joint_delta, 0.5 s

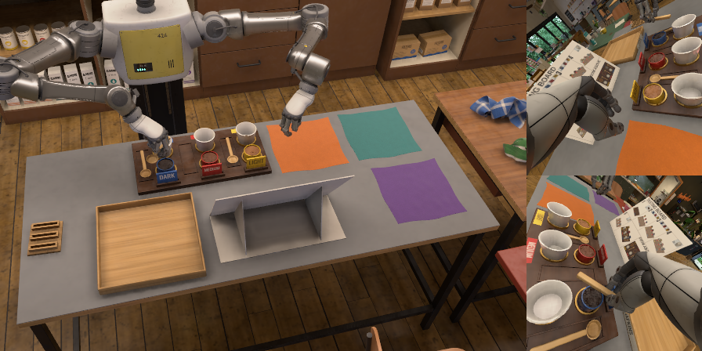R joints 92 63 -92 138 57 -46 57, 509 -45 958, 0 0 -100, 60 80 0, 7, tips 17 39 134, 26 62 135, 7 62 135, -11 46 60. L joints 25 92 -14 117 108 -61 -18, 537 415 987, 0 0 -100, -63 77 0, 20, tips 16 -33 134, 25 -69 136, 7 -69 135, -11 -44 71. Torso joints 644. Base. Camera 1811 -68 2231, -64 20 -74, 26 97 3

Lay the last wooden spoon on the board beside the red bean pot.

R541425489462624588296493t499516495i498491497m500492496r500499501 L500500500500500500500501t500500500i500500500m500500500r500500500 B500500500
